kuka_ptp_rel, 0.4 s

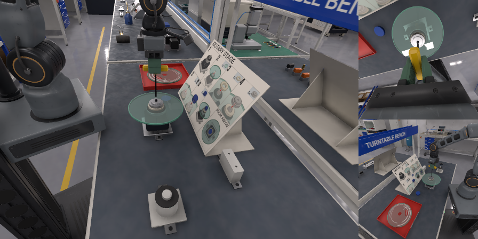R joints 31 -2 121 0 60 1, 349 -176 251, 0 -1 -100, -52 -85 1, 17. Torso joints 557. Base. Camera 51 -678 511, 50 60 -63, 80 -60 6

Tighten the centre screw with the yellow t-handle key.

PTP_REL {A1 0.27, A2 0.19, A3 -0.53, A4 0.16, A5 0.43, A6 -44.25}
GRIP(0.5)
